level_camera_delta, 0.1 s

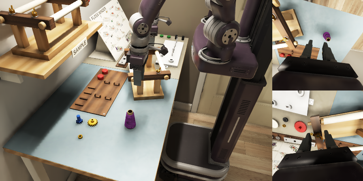R 83 545 1082, -1 100 1, 13 1 -99, 45. L 17 500 695, 0 100 0, -26 0 -97, 36. Base. Camera 700, 1 63 78, 100 -1 0

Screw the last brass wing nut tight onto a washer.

R500500500500450500463 L500500500500500500500 B500500500
